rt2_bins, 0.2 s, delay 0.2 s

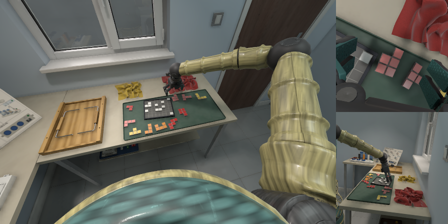R 869 -208 88, 36 -3 -93, 20 -97 11, 112. Camera 127 -17 701, 65 -13 -75, -20 -98 0

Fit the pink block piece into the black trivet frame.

0 135 120 128 134 125 119 0
